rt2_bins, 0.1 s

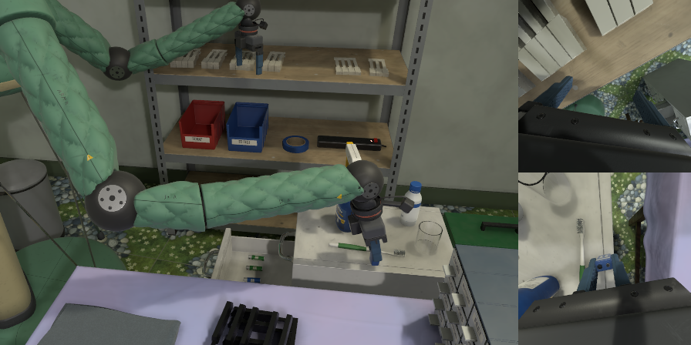R 601 -901 247, 21 -16 -96, -59 -81 0, 25. L 841 -78 418, 0 0 -100, 0 -100 0, 110. Camera -95 -1359 972, 51 67 -54, 79 -61 0

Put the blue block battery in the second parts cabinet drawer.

0 127 129 135 128 128 128 255 128 128 128 128 128 128 0
